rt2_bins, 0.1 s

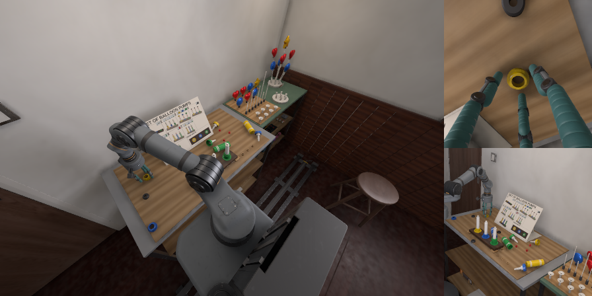R 638 142 32, -1 -1 -100, -18 98 0, 60. Base. Camera -6 115 848, 45 -44 -78, -70 -71 0

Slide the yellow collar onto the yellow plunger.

0 128 128 128 128 128 128 135 128 128 128
